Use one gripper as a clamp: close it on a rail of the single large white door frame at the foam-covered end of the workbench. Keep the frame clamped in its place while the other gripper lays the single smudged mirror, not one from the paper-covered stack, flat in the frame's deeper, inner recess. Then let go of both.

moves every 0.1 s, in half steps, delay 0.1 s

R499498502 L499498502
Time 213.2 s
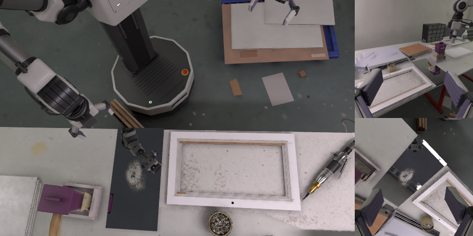C570 R420683308500600500574500567096e368597359 L548659376445507417417501555096e534608468

R508500506500498498500 L501502498502498501500
R523506511497494495500 L506508488505492503500
R550518521493488489500 L514518472509484504500
R577532531492480483500 L524528455514476507500
R589546539489476480500 L532536445519470510500
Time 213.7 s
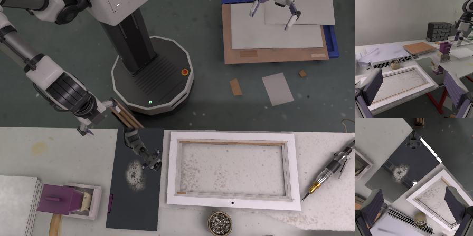C570 R430687311507600497568498573096e376595361 L551663370453511412412495546096e533609464

R592558540487476478500 L536540442519466510500
R581566540485480479500 L534538445521466510500
R575574540483480479500 L535538447521466510500
R564582538481482480500 L535536449521466510500
R554590537477482481500 L535540449521464510500
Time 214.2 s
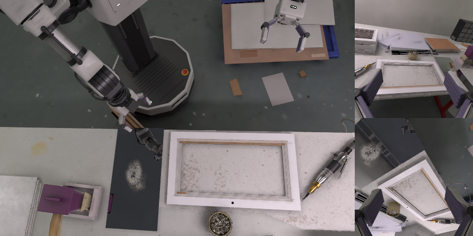C570 R450703320522597487554499584096e394594364 L559672356475523406404481521096e530612455

R538592532474486486500 L534540451521464510500
R523592528471488488500 L532540453518464508500
R505588521468490493500 L533540455518464508500
R490582517465490498500 L528540454518464508493
R478572513461492501500 L524540455516462508500
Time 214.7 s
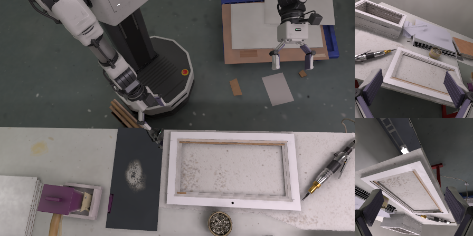C570 R457729327532587463544521587096e423606363 L569684342503540408405471484093e523618440

R472562511462494505500 L523542458516462508488
R467552508461496509500 L521544460516462507500
R464540506462496511493 L518546463514462505493
R464530506462494511500 L513548466511460504500
R464522504462494513489 L507550468511460504492
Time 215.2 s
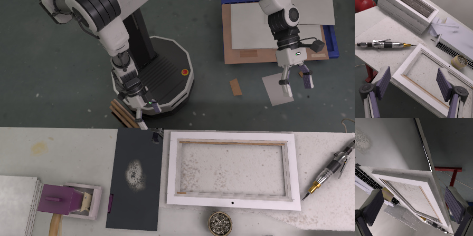C570 R450741328529574440538549579092e439620362 L575695332526552418417470454075e518625431

R466516504462496515500 L501552471509460502500
R466512504462496515495 L500552473506460501493
R468506505462496515500 L495556477506460499500
R471502507463496517495 L489554480503460497492
R475500506463496517500 L482556486501458494500
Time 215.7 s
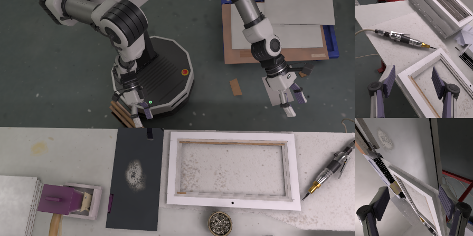C570 R442744329524555420526576560077e451639363 L575710324550558436438473426058e511638419

R477498507463498517495 L477554491498460490500
R479496509462498515500 L476544495498468490500
R484492510462498515496 L482528500496478493500
R487492513462500515500 L490514502497486497500
R487492515462502515495
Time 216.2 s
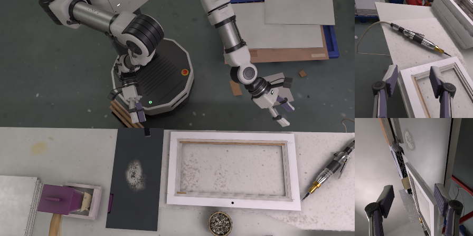C570 R437743330520530407512594533066e459657366 L571721321569554452459474413054e504652411

R490492517462504515500
R490494519462504513500
R492496518467506510500
R495498514477506507500
hold
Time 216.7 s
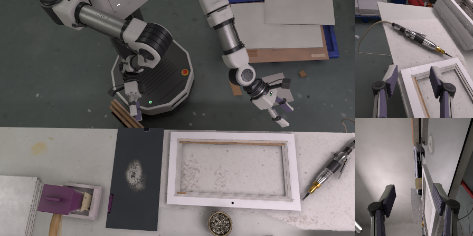C570 R434742335515502401500600502061e464675372 L570721321570554453460474412054e503654411

R499498504
R499498502498500499500 L497498505
hold
hold
hold
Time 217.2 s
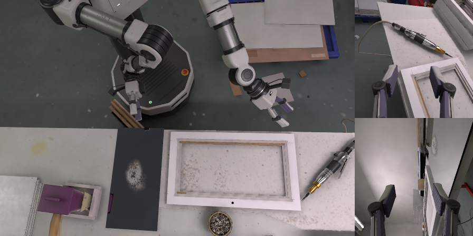C570 R434742335514500401500600500061e464676372 L570721321570553453460474412054e503654411

hold
L499498506
R499498502 L498498509
hold
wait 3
R499506502e500506500 L499506504e504518499
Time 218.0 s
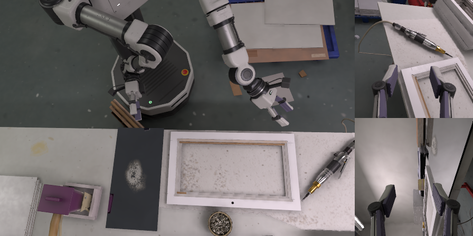C570 R434742335514500401500600500061e464676372 L570721322570553453460474412054e503653411

R499522502e500522500 L499522504e504532499
R500538502e500538498 L499538502e504548499
R500550502e497548495 L499550502e506558499
R500552502e496552493 L499552504e506558499
R499544502e497544495 L499544504e504552499
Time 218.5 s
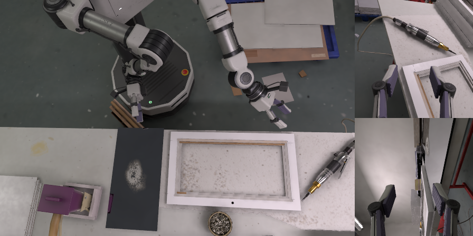C570 R434750335514500401500600500061e464684371 L570729322570554453460474412054e503660411

R499536502e499538496 L499536504e504548499
R499536502e500536498 L497536505e504548499
R499536502e500536498 L499536504e504548499
R499536502e500536500 L499536502e504546499
R500528502e502526501 L499526504e502540501
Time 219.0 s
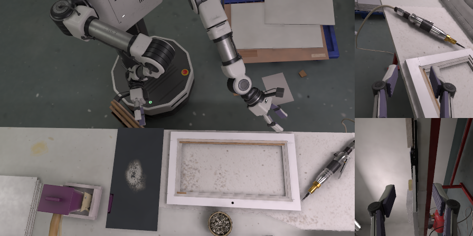C570 R434762335514500401500600500061e464697371 L570741322570553453460474412054e503673410

Re503512503 L497512505e500526502
hold
hold
hold
hold
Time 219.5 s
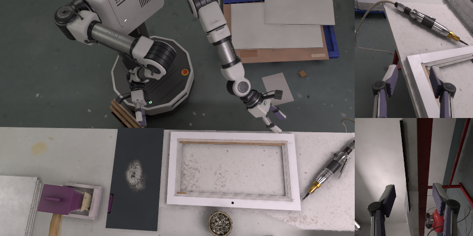C570 R434764335514500401500600500061e464698372 L570743322570553453460474412054e503675411

hold
R497498488500500500495 L500502498500500500497
R498498472500500500486 L498508492500500500492
R496498448 L498520482
R496496431500500500495 L498530476500500498497
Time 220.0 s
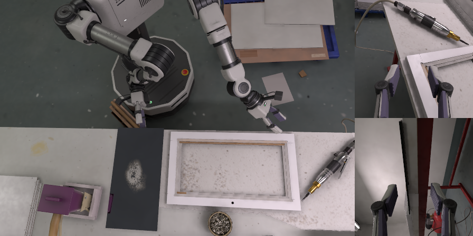C570 R434764331514500401500600500048e459697364 L570745320570554453460474412046e504680410

R495498427 L498534474
R495502435 L497534478498502499500
R496510458 L497528486
R497514478 L499522494
R499512494 L499514502
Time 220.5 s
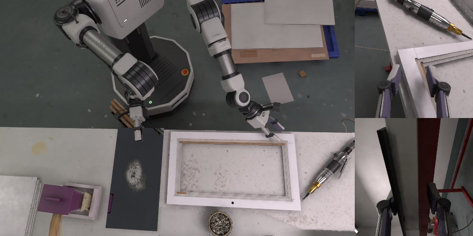C570 R433765316514500401500600500044e448693349 L570753314570553452460474412043e505695409

R500508500 L499508504
L499502504500500500500
hold
hold
L497498503500500500479
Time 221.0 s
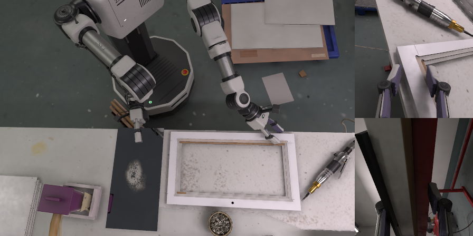C570 R433767315514499401501600499047e447695348 L570755314570553452460474412043e505700410

hold
hold
L499500504
hold
hold
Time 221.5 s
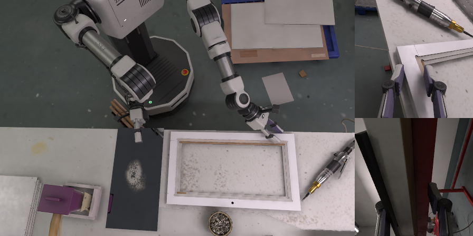C570 R433767315514499401501600499046e447695348 L570755314570553453460474412033e505701410

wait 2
R500506508
R500506516
R501506533
R503506547
R502506553
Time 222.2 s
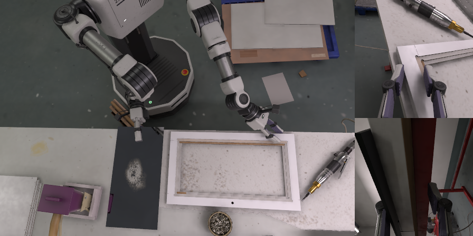C570 R433767318514499401501600499046e451696352 L570755314570553453461474412033e505701409

R501506555
R501506555
R503504555
R503498547
R502492534500500502490
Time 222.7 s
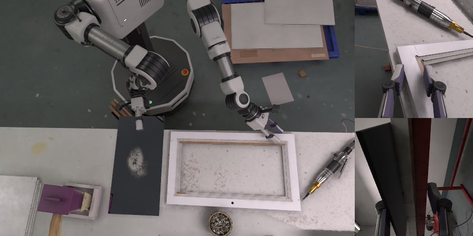C570 R434766329514499401501600499046e459699363 L570755314570553453461474412033e505701409

R500480516500500502500
R500472502500500502489
R499474496
R499484496500500500500
hold
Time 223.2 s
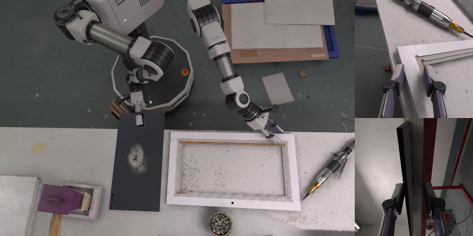C570 R434762333514500401500600500032e463694369 L570755314570553453461474412033e505701410

R500496500
hold
R500500502500500500480
R500500502
hold
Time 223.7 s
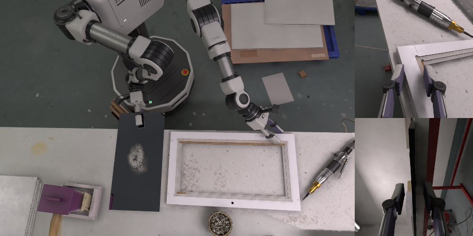C570 R434761332514500401500600500019e463694369 L570755314570553453461474412033e505701410

hold
R500500500500500500488
hold
hold
hold
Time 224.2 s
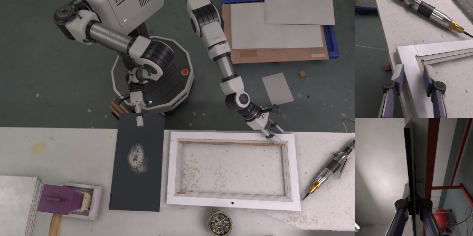C570 R434761332514500401500600500003e463694369 L570755314570553453461474412033e505701409

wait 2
R500490500 L499504504
R500480498
R502462491500500500500 L501506504
R506446482502500500500 L501508504500502500500
R512432464504502499500
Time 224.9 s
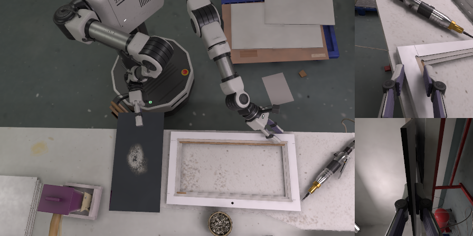C570 R434755330514504401500600504003e463685370 L570755314570553453461474412033e505702410

R517420451500504498500
R521414442501504498500
R525414441504502499500
R529414448508498498500
R535410455510492498500
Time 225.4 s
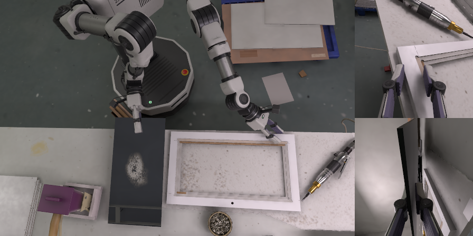C570 R440734316513514402502599514004e450651370 L570755313571552453460474412032e505702410

R540406462510486500500
R544408467510482500500
R549410472510478500500
R555416479511472502500
R558424482509468502500
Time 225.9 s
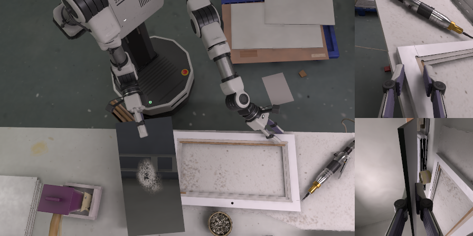C570 R451713308531529409497596529004e423621374 L570755313571552453460474412032e505702410

R558434486504468501500
R557444489502468501500
R557452489500466502500
R554460485500466502500
R552466484500466500500
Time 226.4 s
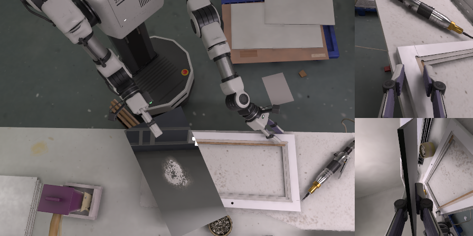C570 R466700304557537427484593534004e403613373 L570755313571553453460474412032e505702410

R549474482500466500500
R546480479498466499500
R540486476498466499500
R535488473498466499500
R528490471498468499500
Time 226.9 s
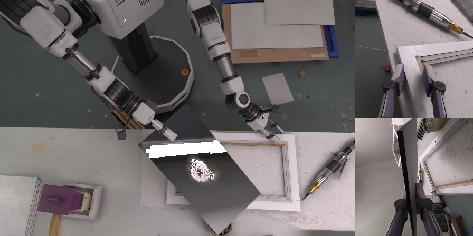C570 R477696299577542451470591530004e393617362 L570755313571553453460474412032e505702410

R526492469498468499500
R522492470496466499500
R520490473496466499500
R518488473498468499500
R520490473500468498500
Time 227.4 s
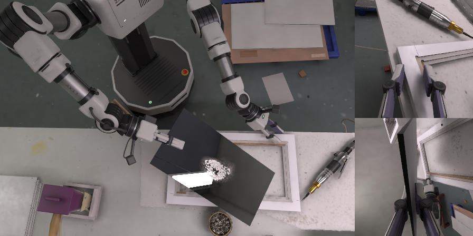C570 R482694291587545479459589520004e391625351 L570755313571553453461474412032e505701410

R523494468500468498500
R528500463498468499500
R535504463496468501500
R535508467497472503500
R528508479497480507500
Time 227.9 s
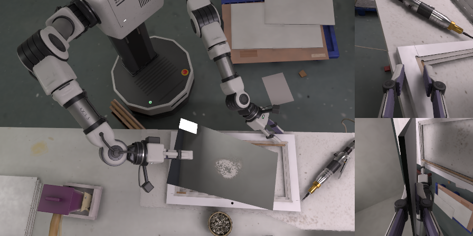C570 R489696283587550507450586508003e400637343 L570755313571553453461474412032e505701410

R518504490497490507500
R510498498
R502496501499500496500
hold
R500496500501498494500
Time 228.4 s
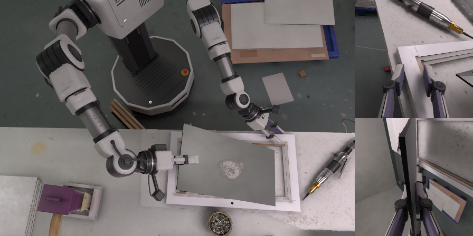C570 R492697281582555513444583504003e408644340 L570755313571553453460474412032e505702410

R500496500500500492500
R500496502
hold
hold
R500494502501500494500
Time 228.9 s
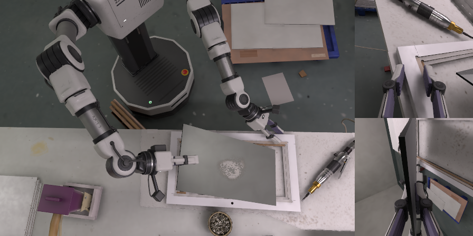C570 R492697281583554513445583504003e408645339 L570755313571553453461474412032e505702410

L499510506500502500505
R505496505501498496500
R512498506502498500500
R521500510503496503500
R526502513505496505500 L500512508
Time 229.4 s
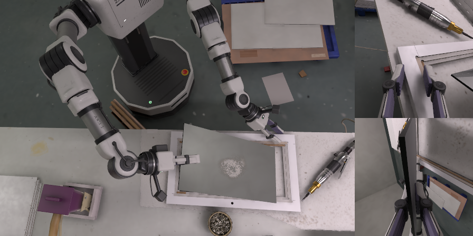C570 R494698282581557516442581505003e410647339 L570755313571552453460474412032e505702410

R527504510503496505500
R526506504500500502500
R523504503500500500500
R517504502
R512502499500500498500
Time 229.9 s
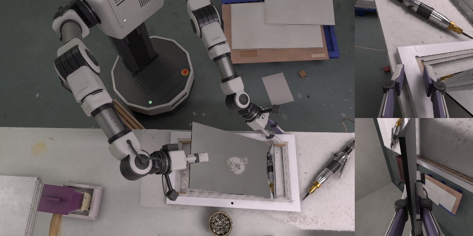C570 R499700283576562519436577505003e417652339 L570755313571552452460474412032e505701410

R510498498
R508498498
hold
R502496501
R500494502501500496500
